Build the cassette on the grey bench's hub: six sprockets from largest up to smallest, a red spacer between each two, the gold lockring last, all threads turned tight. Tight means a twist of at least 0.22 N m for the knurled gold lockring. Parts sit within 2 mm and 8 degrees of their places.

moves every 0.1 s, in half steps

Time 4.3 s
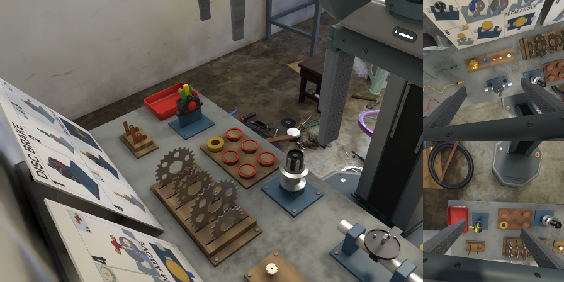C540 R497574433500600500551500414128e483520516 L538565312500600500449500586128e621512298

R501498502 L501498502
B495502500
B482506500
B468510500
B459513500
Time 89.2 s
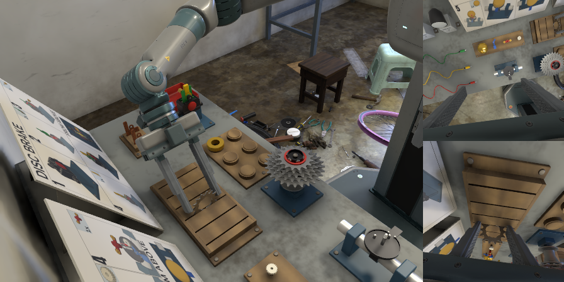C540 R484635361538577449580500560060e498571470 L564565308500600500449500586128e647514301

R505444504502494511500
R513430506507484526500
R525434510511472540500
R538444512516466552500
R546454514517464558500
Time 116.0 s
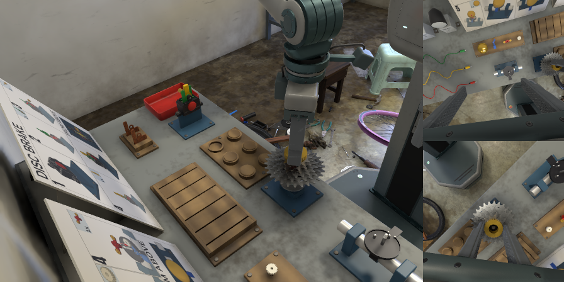C540 R531614372499600500465500407043e509531453 L564565308500600500449500586128e647514301

R503498501499636498500e511474495
R503498501497636499500
R503498501497636499500
R503498501499636498500
R503498501499636498500
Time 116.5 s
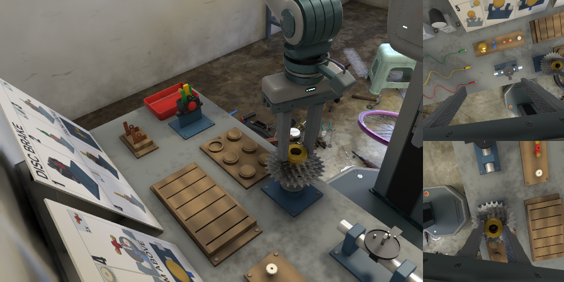C540 R531614372500600500402500481043e511525452 L564565308500600500449500586128e647514301

R503498501500636500500e518468491
R503498501500636500500
R501498502500636500500
R501498502500636500500
R501498502500636500500e526462489
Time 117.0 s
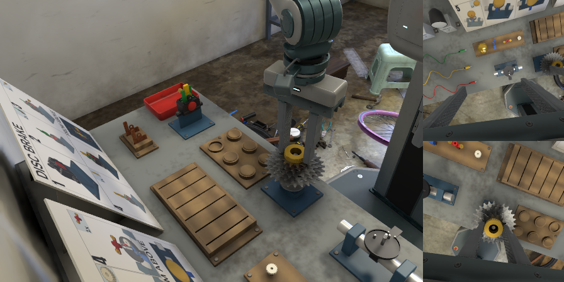C540 R531614372500600501432500573043e515518450 L564565308500600500449500586128e647514301

R501498502500636500500
R501498502500634500500
R501498502500634500500
R501498502500634500500
R501498502500632500500
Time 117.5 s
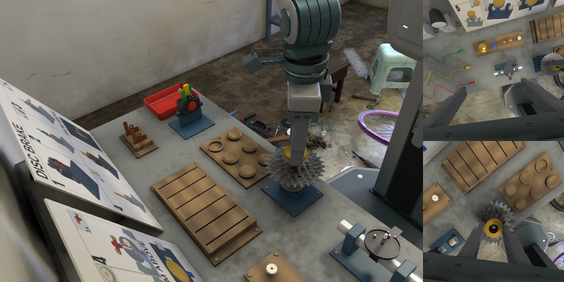C540 R531614372501600500525500597043e522509448 L564565308500600500449500586128e647514301

R501498502500618500500
R501498502500598500500e536470482
R501498502500570500500
R501498502500544500511
R501498502500522500500
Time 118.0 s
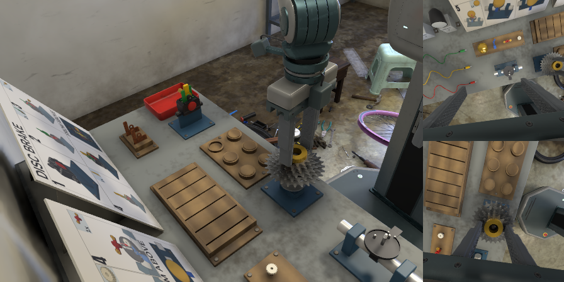C540 R531614372501600500575500566054e528502445 L564565308500600500449500586128e647514301

hold
hold
hold
R500496504
hold
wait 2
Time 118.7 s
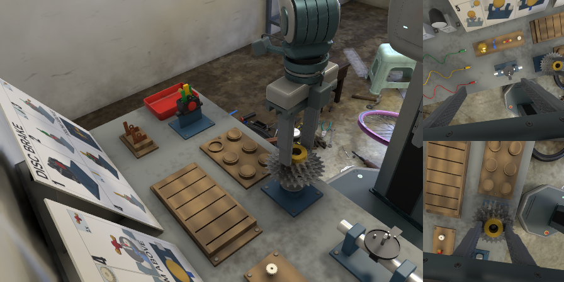C540 R531614372501600500576499565054e529502445 L564565308500600500449500586128e647514301

R499498503500476500500
R500498504498446501500
R502500503498410501500
R502500503498386501500
R501500502501370502500
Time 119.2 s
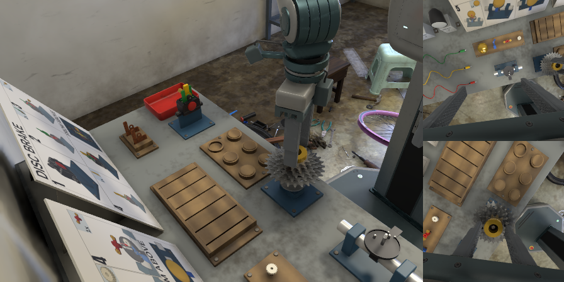C540 R531614372501600500541500591054e524506447 L564565308500600500449500586128e647514301

R499498503501364502500
R499498503500364500500
R499498503500364500500
R501498502498364501500
R501498502498362501500e475542506
